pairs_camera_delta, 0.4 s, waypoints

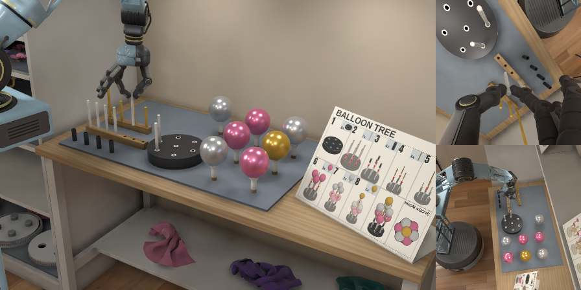R -299 -183 2026, -10 91 41, -97 1 -25, 3, tips 0 -15 175, 30 107 170, 0 12 177, -30 107 170. Camera 910, 0 -90 -43

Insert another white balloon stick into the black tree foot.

position x=+93 y=-22 z=-33 rotation rx=-0.4 ry=+7.5 rz=+3.7 grip=-3 thumb thumb_x=+0 thumb_y=+20 thumb_z=-9 index index_x=+0 index_y=-8 index_z=+5 middle middle_x=+0 middle_y=-29 middle_z=-17 ring ring_x=+0 ring_y=-8 ring_z=+5
